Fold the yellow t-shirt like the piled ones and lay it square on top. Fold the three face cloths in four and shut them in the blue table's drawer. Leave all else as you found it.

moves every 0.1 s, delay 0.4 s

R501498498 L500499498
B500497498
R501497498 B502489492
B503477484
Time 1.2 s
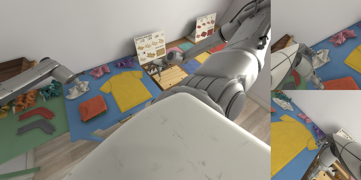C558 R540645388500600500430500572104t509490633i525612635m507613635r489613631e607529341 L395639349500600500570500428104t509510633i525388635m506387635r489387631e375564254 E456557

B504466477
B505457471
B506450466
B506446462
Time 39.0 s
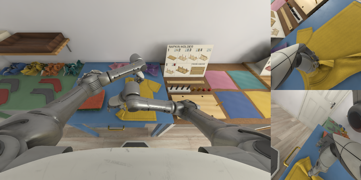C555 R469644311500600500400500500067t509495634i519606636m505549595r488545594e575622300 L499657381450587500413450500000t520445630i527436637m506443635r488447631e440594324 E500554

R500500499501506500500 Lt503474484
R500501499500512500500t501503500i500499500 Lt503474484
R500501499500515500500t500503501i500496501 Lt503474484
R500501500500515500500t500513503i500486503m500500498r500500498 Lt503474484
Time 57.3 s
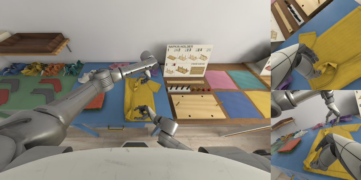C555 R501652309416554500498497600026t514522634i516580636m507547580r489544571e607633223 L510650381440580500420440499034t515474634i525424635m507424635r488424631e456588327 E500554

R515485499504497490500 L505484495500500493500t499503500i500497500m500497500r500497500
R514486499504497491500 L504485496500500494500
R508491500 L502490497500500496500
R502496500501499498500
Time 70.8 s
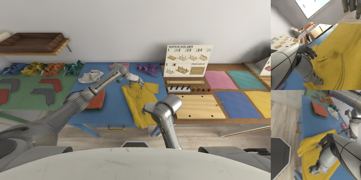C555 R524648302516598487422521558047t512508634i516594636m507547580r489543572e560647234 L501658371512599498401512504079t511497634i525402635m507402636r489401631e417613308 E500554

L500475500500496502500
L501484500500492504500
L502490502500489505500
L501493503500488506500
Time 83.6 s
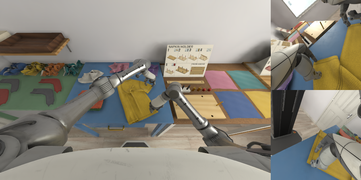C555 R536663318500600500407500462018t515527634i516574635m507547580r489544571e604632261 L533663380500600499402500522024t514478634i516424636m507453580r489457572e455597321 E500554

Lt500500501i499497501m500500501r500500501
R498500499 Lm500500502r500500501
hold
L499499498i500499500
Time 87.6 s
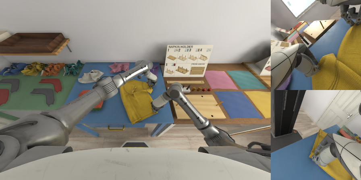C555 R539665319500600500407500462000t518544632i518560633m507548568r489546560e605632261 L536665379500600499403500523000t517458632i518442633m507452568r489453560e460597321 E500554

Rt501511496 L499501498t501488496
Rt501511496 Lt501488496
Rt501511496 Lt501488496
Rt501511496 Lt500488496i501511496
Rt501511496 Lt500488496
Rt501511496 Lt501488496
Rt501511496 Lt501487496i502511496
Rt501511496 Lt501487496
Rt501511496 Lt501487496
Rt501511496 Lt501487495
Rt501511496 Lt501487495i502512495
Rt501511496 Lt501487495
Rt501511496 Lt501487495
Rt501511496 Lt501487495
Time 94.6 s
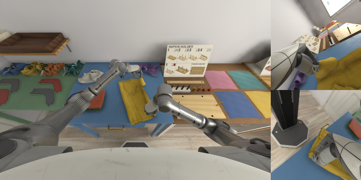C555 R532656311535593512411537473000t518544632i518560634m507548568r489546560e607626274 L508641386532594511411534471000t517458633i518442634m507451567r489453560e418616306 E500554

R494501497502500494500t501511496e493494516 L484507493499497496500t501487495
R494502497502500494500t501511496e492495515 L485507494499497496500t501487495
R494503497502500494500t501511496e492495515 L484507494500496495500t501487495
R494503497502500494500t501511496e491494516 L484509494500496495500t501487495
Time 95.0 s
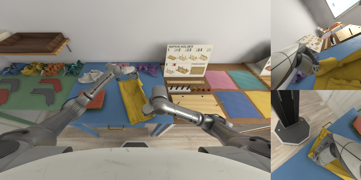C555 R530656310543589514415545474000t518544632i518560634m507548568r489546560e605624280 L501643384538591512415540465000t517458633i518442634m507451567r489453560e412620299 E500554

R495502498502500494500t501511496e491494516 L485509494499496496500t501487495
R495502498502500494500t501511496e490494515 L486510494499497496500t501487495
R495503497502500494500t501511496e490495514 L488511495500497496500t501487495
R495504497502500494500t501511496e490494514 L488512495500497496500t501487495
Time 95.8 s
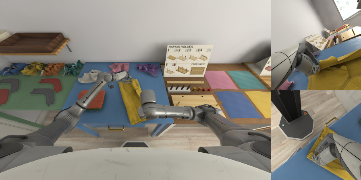C555 R526659308558579519424561477000t518544632i518560634m507548568r489546560e597619293 L489650380549586515425550456000t517458633i518442634m507451567r489453560e405626285 E500554

Rt501511496 Lt501487495
R500500499t501511496 L500500499t501487495
Rt501511496 Lt501487495
Rt501511496 Lt501487495
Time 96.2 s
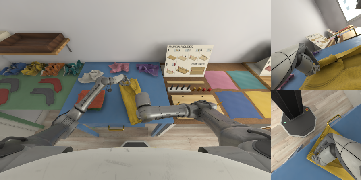C555 R524660308565573521430568479000t518544632i518560634m507548568r489546560e593617298 L484656378553583516430554452000t517458633i518442634m507451567r489453560e404629280 E500554

Rt501511496 Lt501487495
Rt501511496 Lt501487495
R501500499t501511496 L502499499t501487495
Rt501511496 Lt501487495
Rt501511496 Lt501487495
R501499499t501511496 Lt501487495
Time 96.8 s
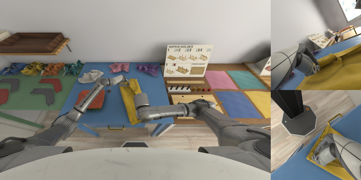C555 R524661308566572521431570479000t518544632i518560634m507548568r489546560e592617299 L483657378553583517431554452000t517458633i518442634m507451567r489453560e404629279 E500554

Rt501511496 Lt501487495
Rt501511496 L500498499t501487495
Rt501511496 Lt501487495
Rt501511496 L500499499t501487495
Rt501511496 Lt501487495
Rt501511496 Lt501487495
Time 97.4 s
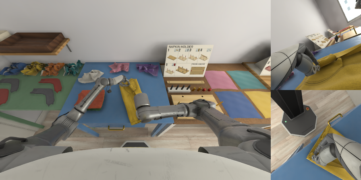C555 R524661308566572521431570479000t518544632i518560634m507548568r489546560e592617299 L484658378553583517431554452000t517458633i518442634m507451567r489453560e404629280 E500554

Rt501511496e501496504 Lt501487495
R500499499t500510497i501490497e501493507 Lt501487496
R500498499t500507498i501493498e501491509 L500498499t500490497i501509497m500500502r500501502
Rt500506498i501494498e501490509 Lt500499500i500501500m500501504r500501505
R500498499t500503499i501496499m500500502r500499502e501490509 L499497499t499506501i499494501m500502510r500503509
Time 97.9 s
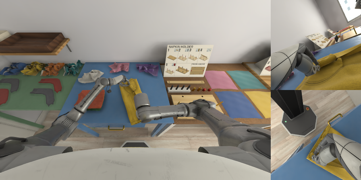C555 R524661308566572521431570479000t518544632i518560634m507548568r489546560e592617299 L484657378553583517431554452000t517458633i518442634m507451567r489453560e404629280 E500554

R499497499t499498500i500501500m500500505r500498506e501490509 Li499494501m500501506r500501507
Rt498491501i498508501m500499510r500497508e500490509 L499497498t498509501i498490501r500501505
R499497499t499493501i499505501m500499506r500497508e500491509 L499497498t499503501i499497501m500500502r500501503
R498496498499500502500t499492501i499507501r500499506e502490509 L498496498t499504500i499496500
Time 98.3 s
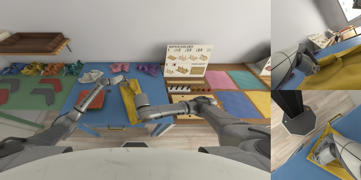C555 R524660308566572521431570479000t517543633i518560634m507548568r489546560e593614302 L483657378553583517431554452000t517458633i518441634m507452570r489454563e404629279 E500554

R497495497499500503500t500497501i500502501m499500502e503490508 L496495498t500501500i500499500m500500502
R494492497499500505500t499495500i499505500e502493505 L492493496t500504500i500496500m499500502
R492491496498500506500t500499500i500501500m500500502 L489491495t500501500i500499500m499500502
R493489497497501508500t499496500i499504500m500500502 L489490496500500501500t500504500i500496500
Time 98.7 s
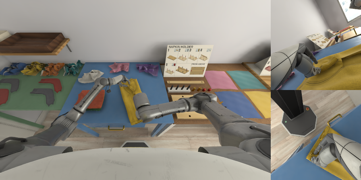C555 R524659308566572521431570479004t516536634i517565635m507547576r489543569e593610306 L483656378553583516431554452007t516466635i516433636m507453576r489456570e403629279 E500554

R496488499498502510500t500499500i500501500m500500502 L491490497500500503500t500501500i500499500m500500501
R499488500498503513500t499496500i499504500 L495490497499500505500t499504500i499496500
R501487501497503515500t500499500i500501500 L498489497498501507500t500501500i499499500
R502486503497504515500t500497500i500504500 L499488498498501508500t499504500i499496500
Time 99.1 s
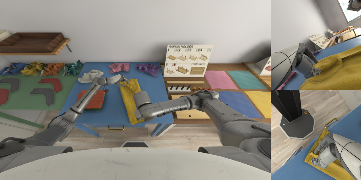C555 R520656306560577519426564477010t516532634i517569636m507547578r489543571e594607308 L479653376553583517431554452011t515468634i517431635m506453579r489457571e400628278 E500554

R502486504497505515500t500499500i500501500 L499488499498501508500t500501500i500499500
R502485504497504515500t500496500i500504500 L499488499498501508500t499504500i500496500
R502485504498504515500t499494500i500506500 L499487499498501508500t499505500i500495500
R502489502499503510500 L499491499
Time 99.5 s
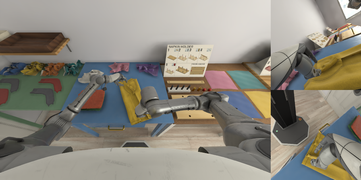C555 R519651307545588514414547479014t515529634i516571636m507547580r489543571e602606304 L476649376546587515426547452015t515471634i516428635m507453580r489457571e397626279 E500554

hold
Rt500499500 L500498499
R499500500500500500500
L500499499
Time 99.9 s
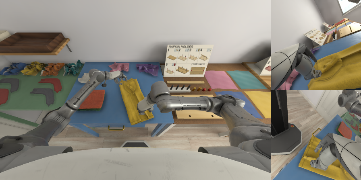C555 R519646309526596508405527483021t514525634i517576636m507547580r489543571e613603298 L475645376536592512421537451022t514476634i516423635m507453580r489457571e395622283 E500554

hold
L500500499e499496502
R500500499e499498497 Le500493501
Re499495495 L500500499e502491500
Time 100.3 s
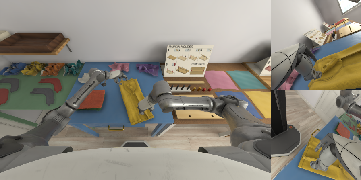C555 R519645309525597508405526483024t514523634i517579636m507547580r489543571e615603296 L475645375536593512421537451024t514477634i516422635m507453580r489457571e395622284 E500554

Re500493494 Le504490499
Re500491493 Le504488498
Re499490493 Le505486498
Re499488492 Le505485498
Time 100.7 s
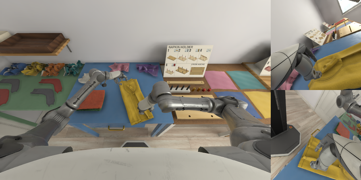C555 R519647309525597508405526483024t514523634i517579636m507547580r489543571e614604296 L475646375536593512421537451024t514477634i516422635m507453580r489457571e394622284 E500554

Re499488492 Le506484498
Re499488492 Le506484498
Re499489493 L500499499e505485499
Re499490495 Le504487500
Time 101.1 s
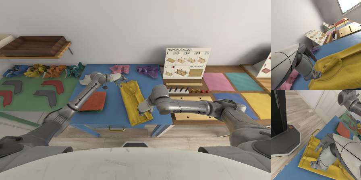C555 R519654309525597508405526483024t514523634i517579636m507547580r489543571e614608293 L475653375536592511421537452024t514477634i516422635m507453580r489457571e395624282 E500554

Re499491496 L500498499e504489500
R501499499 Le503492501
hold
R500499499
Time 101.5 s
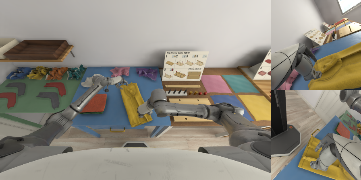C555 R519662309525597508405526483024t514523634i517579636m507547580r489543571e614611290 L475662375536592512421537451024t514477634i516422635m507453580r489457571e397626281 E500554

hold
hold
hold
R497503504500504503500t500501500i499499500 L507502502498498505500t501497500i500501500
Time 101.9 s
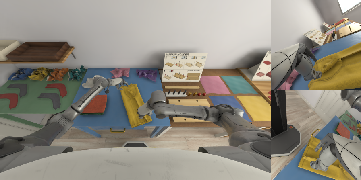C555 R519666309525597508405526483024t514523634i517579636m507547580r489543571e614612288 L475665375536592511421537451024t514477634i516422635m507453580r489457571e398626281 E500554

R494507509499508506500t500506499i500494499m500500499r500501499 L514505506497496509500t501492499i501505499m500500499r500500499
R493509511499510508500t500502500i499498500m500499500r500501500 L518505507496495511500t501496500i500501500m500500501r500500501
R493509511499511509500t501504500i500496500 L518506507496495511500t501496500i500503500m500500501
R494508510499511508500t501503500i500496500m500500501r500500501 L516505507496495511500t500497500i499503500m500500501r500500501
R494508509499511508500i500494500 L514506505496495511500t501496500
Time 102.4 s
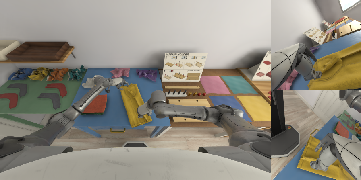C555 R518667310522597507404523487024t514523634i516578636m507547580r489543571e614612288 L477666376532594510420533449023t514476634i516422635m507453580r489457571e400626282 E500554

R494508507500510508500t501503500i500495500 L513506505496494512500t501496500i500504500
R495510506500510508500t500503500i500495500 L513507505496494511500t501496500i500504500
R496513506500510506500i500494500 L514510506497494509500t501497500
R495516507500510504500t500504501i500494500 L515515506498494507500t501496500i500504500
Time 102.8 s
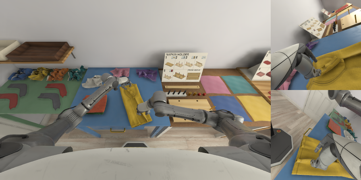C555 R514670315512599502401512502016t515528634i516573635m507547580r489544571e613616282 L483669379516599506420517442015t515470634i516426635m507453580r489457572e408626288 E500554

R494520506500509503500i500495500 L516520506499494504500i500504500
R495522504501507501500t500504500 L514522505500493501500t500496500i500504500
R497515502501504500500t501505500 L508514502i500504500
Rt501506498i501494498m500500499r500500499 Li500504500
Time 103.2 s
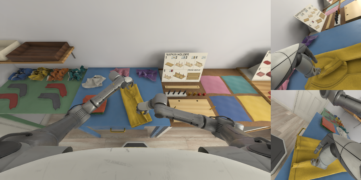C555 R512676318502600500401502517010t515531634i517567636m507547580r489544571e613621275 L488673382501600501424502435009t516466634i516430635m507453580r489457572e418626293 E500554

Rt500501500i500499500m500501500r500499500 L500499499t500496499i500504499m500500499r500500499
Rt500502500i500499500m499500500 Lt501489497i502510497m500500497r500500497
Rt500506499i501495499m500500499r500500499 Lt502484494i503515494m500500496
Rt501512497i502488496m500500496r500500497 Lt501486495r500500497
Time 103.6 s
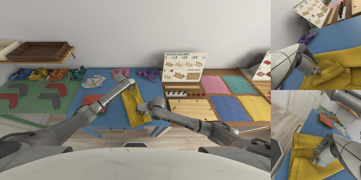C555 R510683320500600500403500525003t516536634i517563636m507547580r489544571e609626270 L493681384499600500429499429002t516462634i517434635m507453580r489457572e427628294 E500554

R499499500t501510497i502490497 L499499499t500491497i501509497m500500497r500500497
Rt499497501i499506501m500499500r500500499 L498499499t498507502i498493502m500500504r500500503
Rt499494502i499507502m500500502r500500502 Lt499501501i499499501m500500503r500500503
Rt499495501r500500503 Lt499507502i499495502r500500504
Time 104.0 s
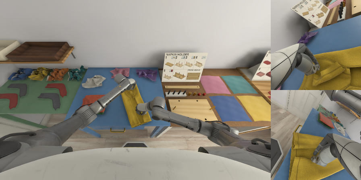C555 R510683320500600500403500525000t517541634i518558635m506547579r489543571e609626270 L493681384499600500429500429000t518454632i518442633m507453577r489457569e427628294 E500554

Ri499503501m500500502 Lm500500501
hold
hold
R500500499 L500500499
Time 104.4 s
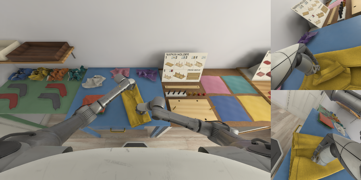C555 R510683320500600500403500525000t517540634i518561635m507547578r489543570e609626270 L493681384499600500429500429000t517457633i517440634m507453579r489457571e427628294 E500554

R500499499 L500499499
hold
hold
L499499499
hold
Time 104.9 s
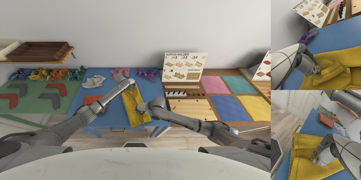C555 R510683320500600500403500525000t517538634i517562636m507547580r489543572e609626270 L493681384499600500429500429000t517461634i517437636m507453580r489457572e427628294 E500554

hold
R499500499 L500500499
R499501499 L500503499
R499502499 L500504499
R500503499t500500501 L499504499
L499503499
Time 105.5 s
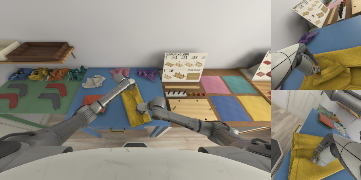C555 R510683320500600500403500525000t517538634i517562636m507547580r489543572e609626270 L493681384499600500429500429000t517461634i517437636m507453580r489457572e427628294 E500554

hold
hold
hold
R498502497500502500500t500499500 L502501498500502500500
